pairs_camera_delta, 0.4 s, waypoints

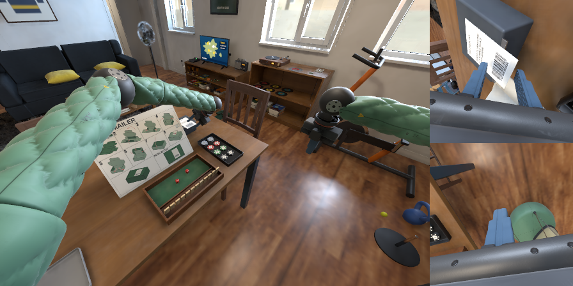R 377 29 626, 0 76 65, 65 50 -58, 0. L -146 -120 994, -68 45 58, 55 83 1, 45. Base. Head 0 40. Camera 643, 0 -76 -65

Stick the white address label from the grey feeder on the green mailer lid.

R: position x=+0 y=+0 z=-1 | L: position x=-11 y=-20 z=-4 rotation rx=-0.1 ry=-0.1 rz=+0.0 | base forward=+0 left=+0 turn_left=+0.0
